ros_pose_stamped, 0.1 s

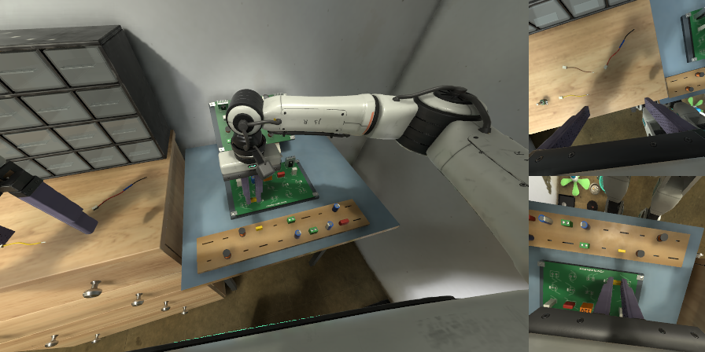R 431 -19 914, 0 0 -100, -12 99 0, 18. L 330 350 1036, 0 0 -100, 0 -100 0, 128. Base. Head -8 49. Camera 147 -11 1330, 65 -9 -75, -14 -99 0
right_pose: {position: {x: 0.4306, y: -0.0188, z: 0.9138}, orientation: {x: 0.062, y: -0.998, z: -0.001, w: 0.001}}
right_gripper: {position: 0.0178}
left_pose: {position: {x: 0.3299, y: 0.3500, z: 1.0365}, orientation: {x: -1.000, y: 0.001, z: -0.001, w: 0.001}}
left_gripper: {position: 0.1280}
base: {forward: 0.0000, left: 0.0000, turn_left: 0.000}
head: {pan: -0.140, tilt: 0.854}

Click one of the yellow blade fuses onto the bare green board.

right_pose: {position: {x: 0.4638, y: -0.0532, z: 0.9073}, orientation: {x: 0.062, y: -0.998, z: 0.001, w: -0.001}}
right_gripper: {position: 0.0000}
left_pose: {position: {x: 0.3300, y: 0.3501, z: 1.0364}, orientation: {x: -1.000, y: 0.001, z: -0.001, w: 0.001}}
